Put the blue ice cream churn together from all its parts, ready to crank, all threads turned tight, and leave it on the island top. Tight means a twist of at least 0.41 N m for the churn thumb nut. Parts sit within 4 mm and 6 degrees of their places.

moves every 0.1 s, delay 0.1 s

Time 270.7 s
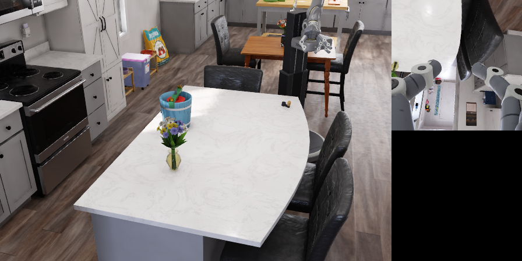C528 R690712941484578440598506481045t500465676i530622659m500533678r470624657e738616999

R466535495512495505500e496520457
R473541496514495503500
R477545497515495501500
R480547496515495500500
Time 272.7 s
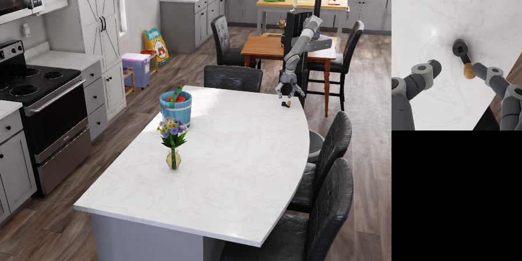C528 R658791937493599508598505520045t500465676i530622659m500533678r470624657e713681999

R499506516
R499515512
R500524504
R500528500e500517496
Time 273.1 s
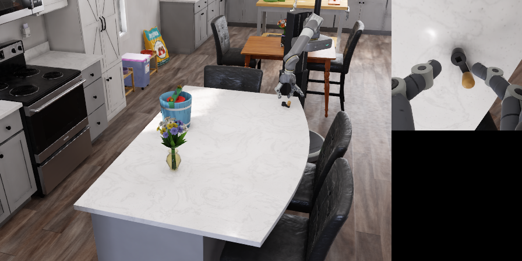C528 R658795941493599508598505521045t500465676i530622659m500533678r470624657e713681999

R500526500e501517496
R501520500
R500514501
R500507500
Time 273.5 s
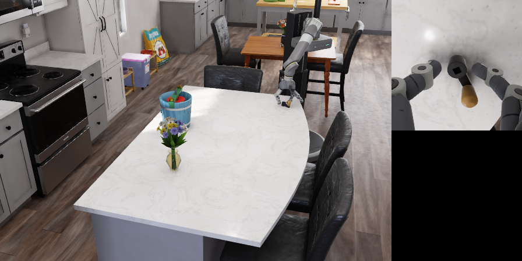C528 R658806941493599508598505521045t500465676i530622659m500533678r470624657e713688999

hold
hold
Rt500505500i500502498m500495500
hold
Rt500505500m500495500
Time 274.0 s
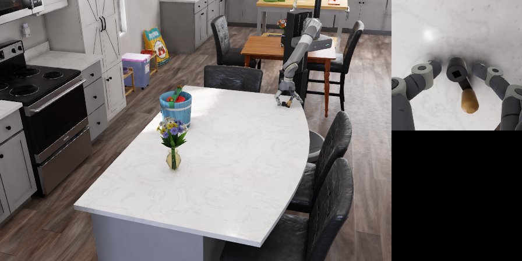C528 R658807941494599508598505521042t500467676i530622660m500532678r470624657e713688999

Rt500505500i500503497m500495500
Rt500505500m500495500
Rt500505500m500495500
Rt500505500m500495500
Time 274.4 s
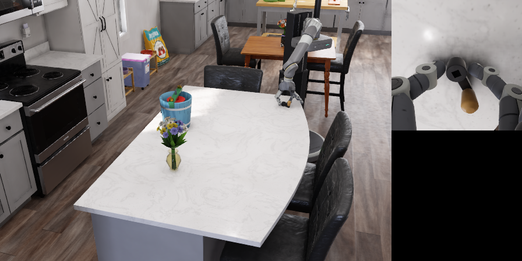C528 R658807941493599508598505521030t500472676i530621660m500526678r470624657e713688999

Rt500505500m500495500
Rt500504499m500493498
Rt500514495i500500499m500477491r500494505
Rt500524489i500497503m500463482r500493506
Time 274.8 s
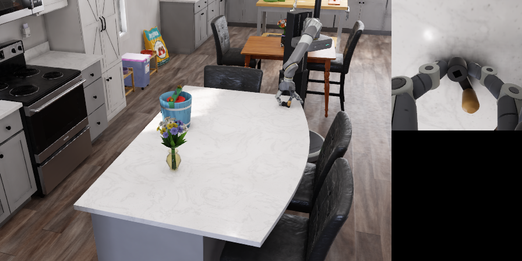C528 R658807941493599508598505521025t500475676i530621661m500524678r470624657e713688999

Rt500527487i500494505m500460479r500492506
R500500500t500527488i500494505m500459479r500492506
Ri500493505r500492506
Rr500492505
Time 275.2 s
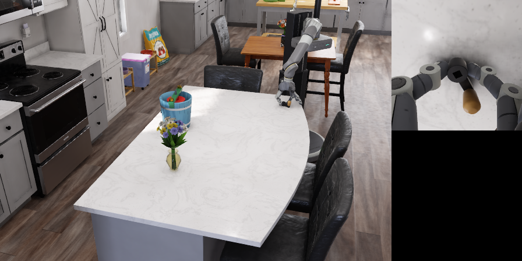C528 R658807941493599508598505521022t500477675i530613667m500523677r470614665e713688999

Ri500496503r500492505
Ri500495503r500492505
R500494500i500497502r500492505
R500483500500500501500r500492504
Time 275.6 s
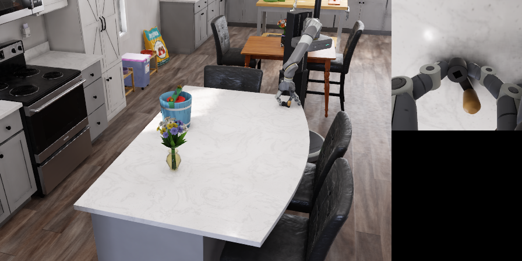C528 R658807941493599508598505521022t500477675i530607671m500523677r470605671e713687999

R500470500498504502500i500498501r500493503
R501459501495509503500i500498501r500494503
R501454502493513504500
R501453502492515504500i500497501e521460511
